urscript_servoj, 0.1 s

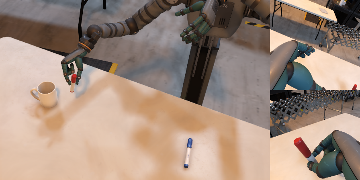R joints -3 38 35 98 39 -55 46, 470 -495 192, 63 27 -73, 52 -84 14, 3, tips 16 35 124, 16 60 126, 6 45 63, -10 43 56, -22 42 51. L joints 107 16 -63 119 60 -92 141, 392 -114 499, 25 -79 -56, -94 -34 4, 96, tips 15 12 123, 21 -106 124, 4 -106 125, -13 -107 122, -28 -104 102. Torso joints 744. Camera 1306 -61 1120, -67 -14 -72, -25 97 4
servoj([-0.0458, 0.6607, 0.6065, 1.7170, 0.6867, -0.9560, 0.8093]) # right
rq_move(248) # right
set_thumb([0.016, 0.035, 0.124]) # right
set_index([0.016, 0.060, 0.126]) # right
set_middle([0.006, 0.045, 0.063]) # right
set_ring([-0.010, 0.043, 0.056]) # right
set_little([-0.022, 0.042, 0.051]) # right
servoj([1.8717, 0.2810, -1.0956, 2.0704, 1.0525, -1.6114, 2.4530]) # left
rq_move(0) # left
set_thumb([0.015, 0.012, 0.123]) # left
set_index([0.021, -0.106, 0.124]) # left
set_middle([0.004, -0.106, 0.125]) # left
set_ring([-0.013, -0.107, 0.122]) # left
set_little([-0.028, -0.104, 0.102]) # left
set_torso([0.744])

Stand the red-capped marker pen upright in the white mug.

servoj([0.0353, 0.7079, 0.6360, 1.5741, 0.6844, -0.9920, 0.8623]) # right
rq_move(255) # right
set_thumb([0.018, 0.055, 0.116]) # right
set_index([0.020, 0.038, 0.117]) # right
set_ring([-0.011, 0.042, 0.056]) # right
set_little([-0.021, 0.041, 0.051]) # right
